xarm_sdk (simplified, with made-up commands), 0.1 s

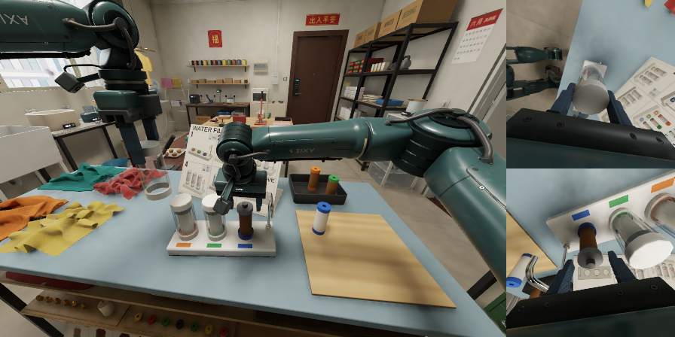R 475 -18 138, 34 -7 -94, 20 98 0, 63. L 476 186 297, -1 0 -100, 100 -7 -1, 55. Base. Head -5 28. Camera 120 -8 433, 88 -8 -46, -9 -100 0
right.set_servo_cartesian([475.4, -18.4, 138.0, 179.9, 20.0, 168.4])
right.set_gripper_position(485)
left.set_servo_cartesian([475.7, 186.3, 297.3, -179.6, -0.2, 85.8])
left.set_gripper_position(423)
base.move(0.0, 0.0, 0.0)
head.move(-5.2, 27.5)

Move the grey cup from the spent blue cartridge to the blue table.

right.set_gripper_position(175)
left.set_servo_cartesian([475.6, 186.2, 297.6, -179.6, -0.2, 85.8])
left.set_gripper_position(346)
base.move(-0.1, 0.0, 0.0)
